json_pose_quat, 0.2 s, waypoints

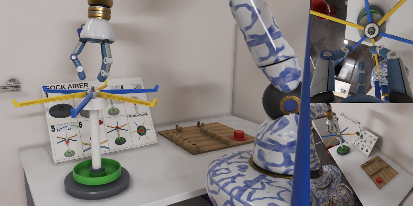R 456 291 1104, -1 14 -99, -50 -86 -12, 47, tips 0 -32 147, 27 15 146, -27 16 146. Base. Camera -266 741 1217, 72 -66 -22, -68 -73 -1
{"arm": {"position": [0.456, 0.291, 1.104], "rotation": [0.067, -0.963, 0.259, 0.025], "gripper": 0.047, "thumb": [0.000, -0.032, 0.147], "index": [0.027, 0.015, 0.146], "middle": [-0.027, 0.016, 0.146]}, "base": [0.000, 0.000, 0.000]}

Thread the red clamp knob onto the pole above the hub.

{"arm": {"position": [0.465, 0.233, 1.129], "rotation": [0.056, -0.992, 0.110, -0.035], "gripper": 0.056, "thumb": [0.000, -0.036, 0.147], "index": [0.031, 0.018, 0.146], "middle": [-0.031, 0.018, 0.146]}}
